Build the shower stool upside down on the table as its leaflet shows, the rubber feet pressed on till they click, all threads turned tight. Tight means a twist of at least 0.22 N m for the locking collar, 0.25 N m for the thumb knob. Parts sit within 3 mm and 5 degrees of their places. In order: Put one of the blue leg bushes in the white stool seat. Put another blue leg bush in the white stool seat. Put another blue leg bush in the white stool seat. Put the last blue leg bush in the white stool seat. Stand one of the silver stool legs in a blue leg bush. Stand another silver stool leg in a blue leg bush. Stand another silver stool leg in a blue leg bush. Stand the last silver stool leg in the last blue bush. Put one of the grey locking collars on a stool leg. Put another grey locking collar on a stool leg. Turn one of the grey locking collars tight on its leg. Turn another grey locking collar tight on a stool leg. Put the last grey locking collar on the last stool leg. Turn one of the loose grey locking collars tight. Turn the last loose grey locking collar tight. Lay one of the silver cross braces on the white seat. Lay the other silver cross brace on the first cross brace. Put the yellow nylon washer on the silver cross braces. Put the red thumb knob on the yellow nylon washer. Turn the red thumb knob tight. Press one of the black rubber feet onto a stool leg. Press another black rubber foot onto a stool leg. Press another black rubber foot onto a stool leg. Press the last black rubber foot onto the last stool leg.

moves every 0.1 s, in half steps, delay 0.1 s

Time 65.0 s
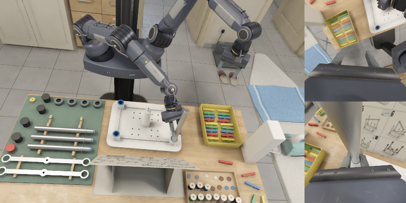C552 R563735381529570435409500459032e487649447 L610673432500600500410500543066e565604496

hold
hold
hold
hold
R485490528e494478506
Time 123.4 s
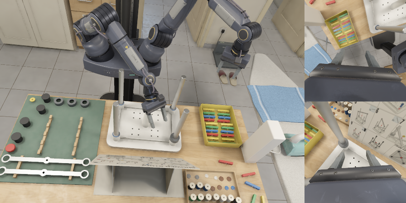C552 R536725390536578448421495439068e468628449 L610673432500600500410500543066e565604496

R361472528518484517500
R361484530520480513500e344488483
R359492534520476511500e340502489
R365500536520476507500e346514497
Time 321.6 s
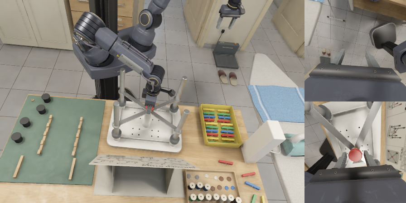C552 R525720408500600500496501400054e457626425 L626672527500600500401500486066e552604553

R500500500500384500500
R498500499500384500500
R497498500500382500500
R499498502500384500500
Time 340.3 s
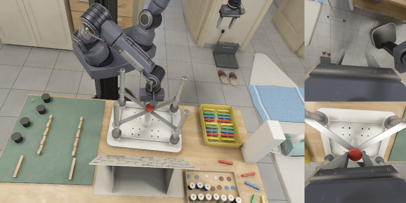C552 R525721408501600500400501500041e464620434 L626672527500600500401500486066e552604553

R500500500500618500500
R500500500499618502500
R498500499499612502500e522494524
R500498500498602499500
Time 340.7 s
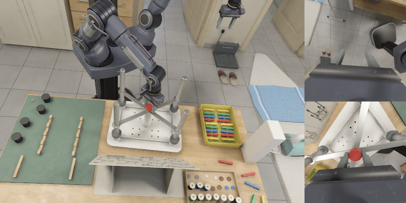C552 R526721408500600500434500575042e469618440 L626672527500600500401500486066e552604553

R498498499498580499500
R497498500500558500507
R497498500500536500505
hold
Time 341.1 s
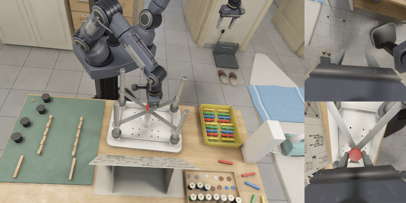C552 R526721408499600499487500599041e472617444 L626672527500600500401500486066e552604553

hold
R497498500498504499500
hold
hold
hold
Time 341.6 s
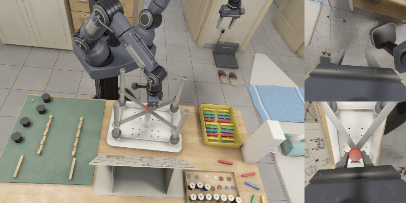C552 R526721408500600499493501600041e473617444 L626672527500600500401500486066e552604553

R497498500500502500518
hold
hold
hold
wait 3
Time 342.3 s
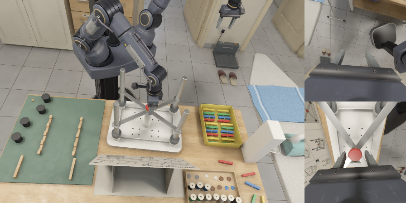C552 R526721408499600499494501600059e473617444 L626672527500600500401500486066e552604553

hold
R497500500500484500496
R497500500500464500500
R496498502500436500500
R496498502500420500500
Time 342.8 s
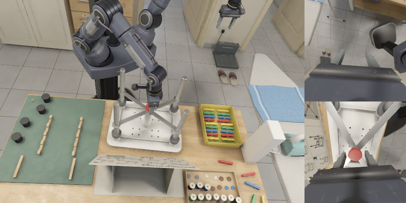C552 R526721408499600499482501598059e472617443 L626672527500600500401500486066e552604553

R497498500501432498500
R497500500501454498500
R497500500500476500484
hold
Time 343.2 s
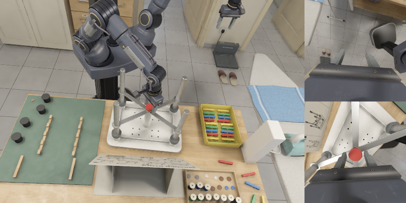C552 R526721408500600499439501579055e469618440 L626672527500600500401500486066e552604553

hold
R497498500500500500496
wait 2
R497498500500516500500
R497498500500536500500
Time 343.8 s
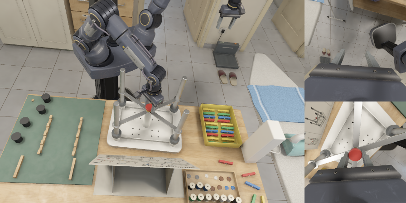C552 R526721408500600499437500577041e469618440 L626672527500600500401500486066e552604553

R499498502500566500500e510498510
R498498499500586500505
R497498500498574499500
R497498500498552499500
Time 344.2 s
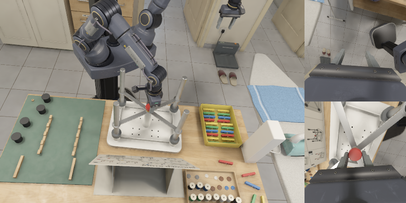C552 R526721408499600500478500598042e471617442 L626672527500600500401500486066e552604553

R497498500498526499500
hold
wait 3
R497498500500502500518
hold
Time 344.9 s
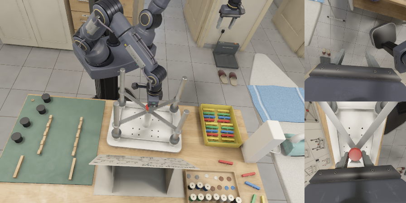C552 R526721408500600499493501600040e472617444 L626672527500600500401500486066e552604553

hold
hold
R497500500
hold
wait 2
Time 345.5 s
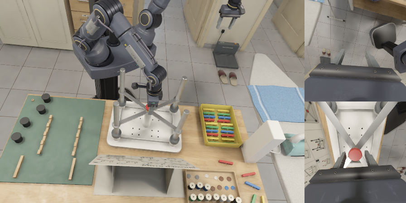C552 R526721408499600499494501600058e473617444 L626672527500600500401500486066e552604553

R497472500
R490448503501494498504
R460446510501478498500
R424460515503462500500
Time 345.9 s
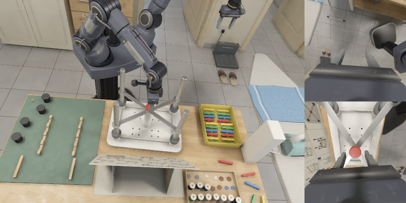C552 R525714408500600499490501600058e470615445 L626672527500600500401500486066e552604553

R392480511503456500500
R372496504504454498500
R362508497502454497500
R363516489501456496500
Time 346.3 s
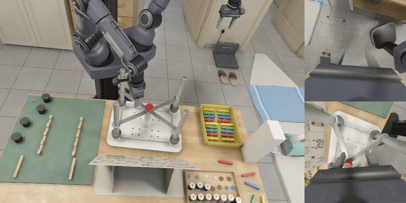C552 R502711411501600501460499591062e452608447 L626672527500600500401500486066e552604553

R363522482498458496500
R368524476495460496500
R367526470492460497500
R370528467488462496500
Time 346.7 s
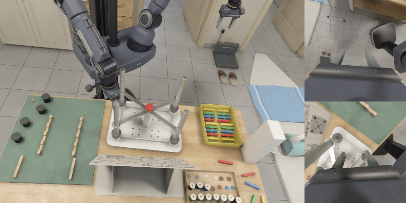C552 R474716407505600500434503575062e433605450 L626672527500600500401500486066e552604553

R374530465485464496500
R372530464482466497500
R375532463481470498500
R372532464480474500500
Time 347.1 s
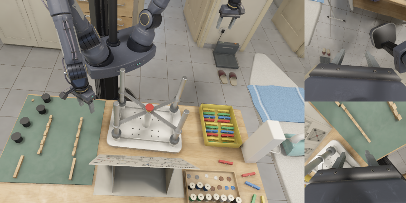C552 R447722400509599490418513555062e423605453 L625672527500600500401500486066e552604553

R369534464480478503500
R371534468480482507500
R366538472480486513500
R364538478481492516500
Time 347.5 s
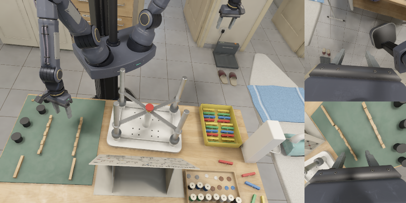C552 R420730393508597478410517540062e416608451 L626672527500600500401500486066e552604553

R365538486484496518500
R365538493484500521500
R368542503485504524500
R377540510486504522500
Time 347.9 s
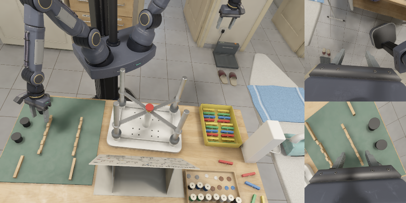C552 R391738391496594467408509537062e407613446 L625672527500600500401500486066e552604553

R395538516487502518500
R415534516486502515500
R445530514490500510500
R474526508494500505500
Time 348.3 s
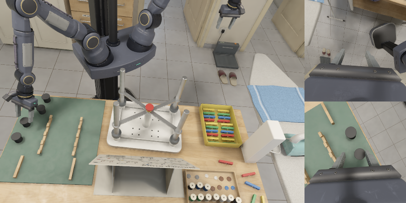C552 R371746394483590459408501538062e392621447 L625672527500600500401500486066e552604553

R489516504496500502500
hold
hold
R502498501
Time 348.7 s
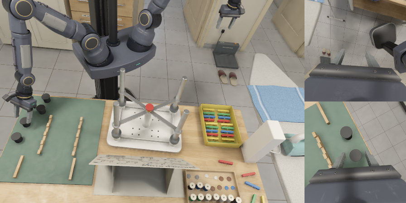C552 R369749394482588457408500538062e387625448 L625672527500600500401500486066e552604553

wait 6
R502500501
hold
hold
hold
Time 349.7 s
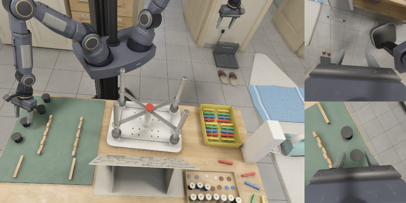C552 R369749394482588457408500538062e387625448 L625672527500600500401500486066e552604553

R497516500
R496534499
R496538499
R498532499
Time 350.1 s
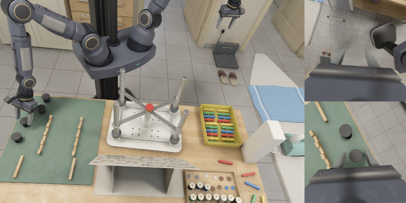C552 R369754394482589457408500538062e385628447 L625672527500600500401500486066e552604553

R500516500
hold
R499500502
R499500502500500500477
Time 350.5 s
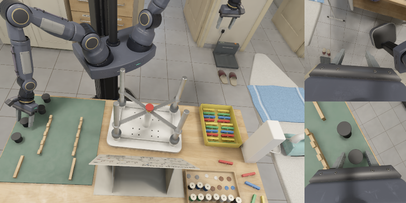C552 R369757394482588457408500538062e383631445 L625672527500600500401500486066e552604553

hold
hold
hold
hold
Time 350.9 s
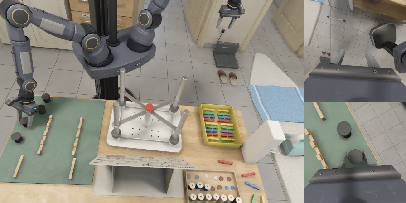C552 R369757394482588457408500538045e383632445 L625672527500600500401500486066e552604553

hold
R500498503499500502496
hold
hold
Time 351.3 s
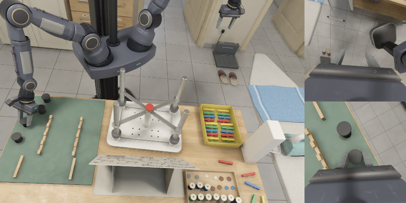C552 R369757394482588457408500538040e383632445 L625672527500600500401500486066e552604553

R500498500500500500496
R500500500501500498490
hold
R500498503498500499503
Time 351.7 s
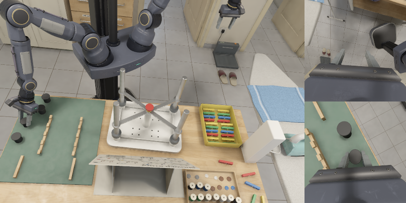C552 R369757394482589457408500538036e383632444 L625672527500600500401500486066e552604553

R499498502500500500500
R499500502
hold
hold
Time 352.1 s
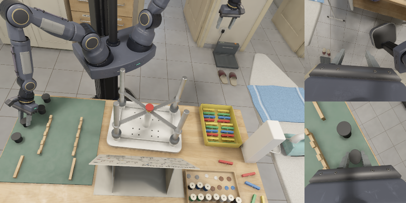C552 R369757394482589457408500538037e383632444 L625672527500600500401500486066e552604553

hold
R500498500500500500496
hold
R499498502500500500494
hold
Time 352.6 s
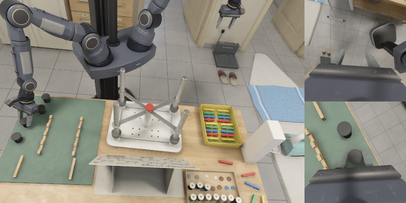C552 R369757393482589457408500538040e384632444 L625672527500600500401500486066e552604553

hold
hold
hold
R502472501
R507442500500498500496
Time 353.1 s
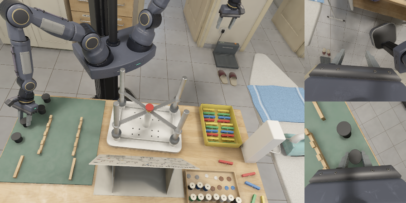C552 R369757394482589457408500538037e384631444 L625672527500600500401500486066e552604553

R536418489499486502508
R567410478500474500500
R590410470502470501500
R602416467502470501500
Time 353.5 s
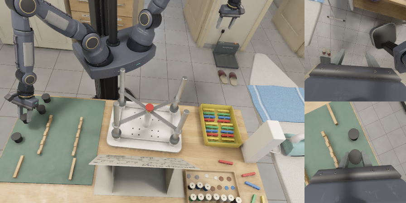C552 R376742391486588456404499529037e393620450 L625672527500600500401500486066e552604553

R604424465502472501500
R598432469503474500500
R601434469501474498500
R610432467502472497500
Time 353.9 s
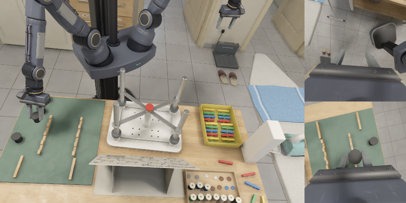C552 R397726384494589455400498509038e408609453 L626672527500600500401500486066e552604553

R620432467504472498500
R624434468504470498500
R624436471504472495500
R625438474503472492500
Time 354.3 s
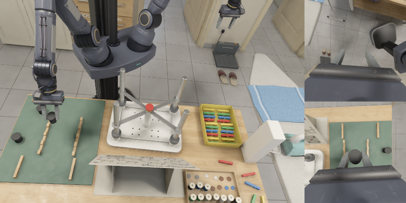C552 R421713376504590457401499489038e415605458 L625672527500600500401500486066e552604553

R625442477503474492500
R630444480503474492500
R631446486504474491500
R631448489504476491500
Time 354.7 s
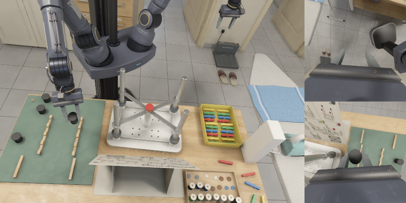C552 R447700370516591462405504470038e417605456 L625672527500600500401500486066e552604553

R630450493504478491500
R635452497503478492500
R632456501502480494500
R632458504501482496500
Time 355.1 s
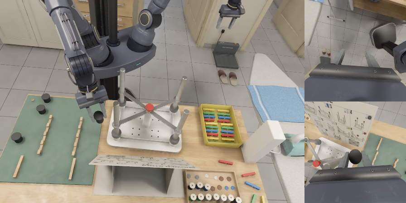C552 R476690368527591468411511455038e422607449 L625672527500600500401500486066e552604553

R631460509500484497500
R635460514497484498500
R630464517494486501500e561518469
R630464520493486502500
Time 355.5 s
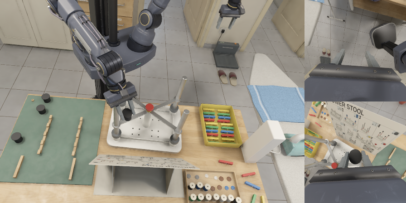C552 R504682369533590472418512444038e433610441 L626672527500600500401500486066e552604553

R630466523490486503500
R632468527489486504500
R628470529489486504500
R621472529490486503500
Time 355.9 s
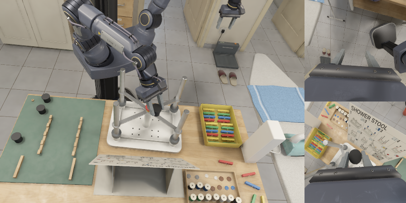C552 R533675373533590470424506435038e450614436 L626672527500600500401500486066e552604553

R610476527492486501500
R592480524494486501500
R576486522494486501500
R557494518496488499500
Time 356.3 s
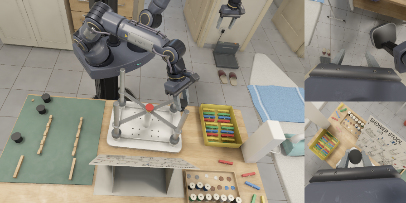C552 R556670378534589469431501428038e468621435 L626672527500600500401500486066e552604553

R531510508498492499500
R510520503500494500500
R498518499
hold
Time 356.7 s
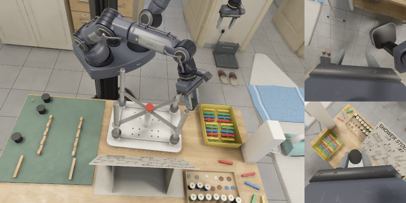C552 R565671380535589470436499423038e475625435 L626672527500600500401500486066e552604553

hold
hold
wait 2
R494496501
hold
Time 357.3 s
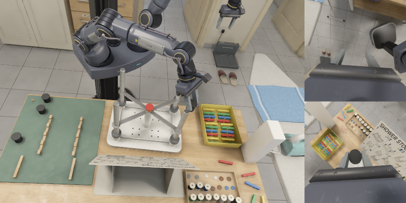C552 R565672380535589470436499423038e475625435 L626672527500600500401500486066e552604553

R494498501
hold
hold
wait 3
R493510502
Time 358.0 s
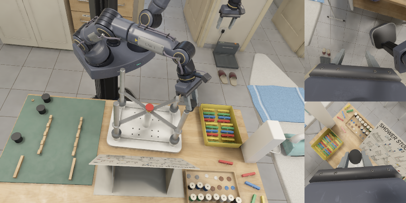C552 R565672380535589470436499423038e475625435 L626672527500600500401500486066e552604553

R489520502
R489524502500500497500
R490518500
R493512500
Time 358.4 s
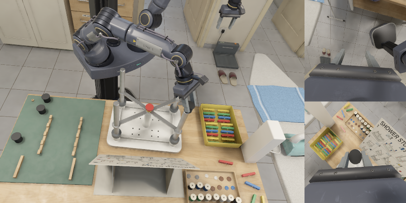C552 R564676380536588470436500423038e473624435 L626672527500600500401500486066e552604553

R496508499
hold
R496500502500500500504
R496498502500500500504
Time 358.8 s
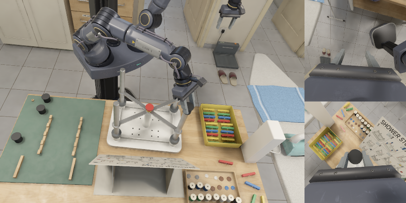C552 R563678380536588470436500423041e472624434 L626672527500600500401500486066e552604553

R499500502
R499504502
R497504500
R496504499500500500490
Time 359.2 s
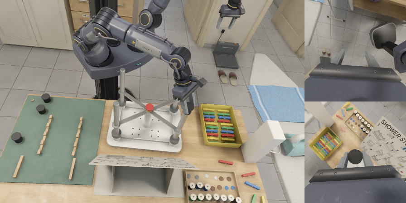C552 R563679380536588470436500423042e472624434 L626672527500600500401500486066e552604553

R496504499
R496506502
R497506500
hold
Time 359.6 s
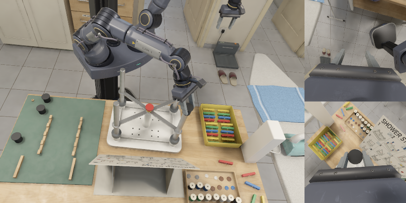C552 R563680380536588470436500423042e472624434 L626672527500600500401500486066e552604553

hold
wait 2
R497510500
R496520502
R496522502
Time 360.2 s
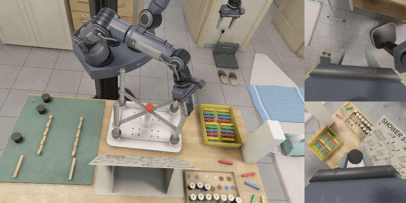C552 R563682380536588470436500423042e472624434 L626672527500600500401500486066e552604553

R497516500
R497516500
R497516500
R497518500
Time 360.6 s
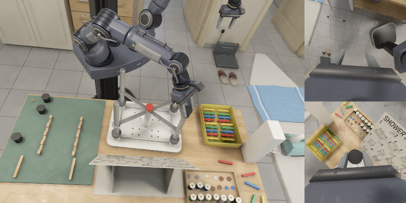C552 R563685380536588470436500423042e472625434 L626672527500600500401500486066e552604553

R497524500
R496526499
R496524499
hold
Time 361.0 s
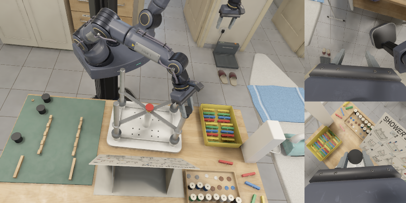C552 R563685380537587469436500423042e472625434 L626672528500600500401500486066e552604553

hold
R494516501
R494508501
R496500502
R496494502
R496492502
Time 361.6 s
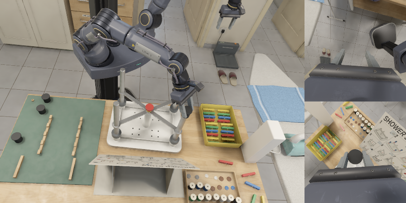C552 R563685380537588470436500423042e472625434 L626672527500600500401500486066e552605553

hold
hold
R496492499500500500518
hold
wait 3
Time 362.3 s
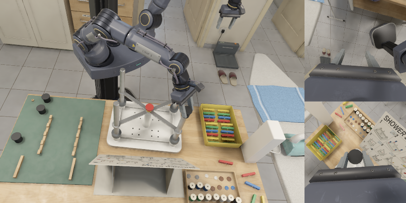C552 R563685380536588470436500423048e472625434 L626672527500600500401500486066e552604553

hold
R498502503
hold
hold
